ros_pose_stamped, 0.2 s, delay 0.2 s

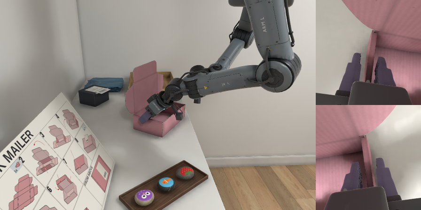R 368 -110 69, 68 -4 -74, -6 -100 0, 26. L 382 109 69, 67 -5 -74, -7 -100 0, 26. Base. Camera -82 937 535, 40 -83 -39, -90 -44 1
right_pose: {position: {x: 0.3676, y: -0.1098, z: 0.0688}, orientation: {x: 0.931, y: -0.029, z: 0.363, w: 0.011}}
right_gripper: {position: 0.0258}
left_pose: {position: {x: 0.3816, y: 0.1090, z: 0.0685}, orientation: {x: 0.932, y: -0.034, z: 0.360, w: 0.011}}
left_gripper: {position: 0.0257}
base: {forward: 0.0000, left: 0.0000, turn_left: 0.000}

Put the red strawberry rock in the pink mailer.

right_pose: {position: {x: 0.3633, y: -0.1319, z: 0.1113}, orientation: {x: 0.923, y: 0.069, z: 0.376, w: -0.038}}
right_gripper: {position: 0.0349}
left_pose: {position: {x: 0.3503, y: 0.1338, z: 0.1082}, orientation: {x: 0.932, y: -0.122, z: 0.342, w: 0.012}}
left_gripper: {position: 0.0657}
base: {forward: -0.0001, left: 0.0000, turn_left: 0.000}
